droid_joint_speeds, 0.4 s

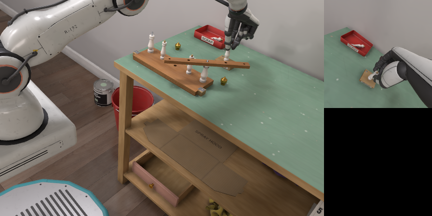R joints 10 60 39 -1 53 -36, 917 -98 916, -1 0 -100, 100 9 -1, 7, tips 21 51 176, 33 83 177, 8 76 177, -14 57 86, -30 56 78. Torso joints 476. Camera -98 -655 1462, 58 50 -64, 72 -69 11

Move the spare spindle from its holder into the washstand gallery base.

[0.00, -0.02, -0.07, -0.05, 0.11, 0.00, 1.00, 0.001, 0.003, -0.001, 0.000, -0.003, 0.000, 0.000, 0.000, 0.000, -0.001, 0.002, -0.009, -0.003, 0.004, -0.010, 0.000]
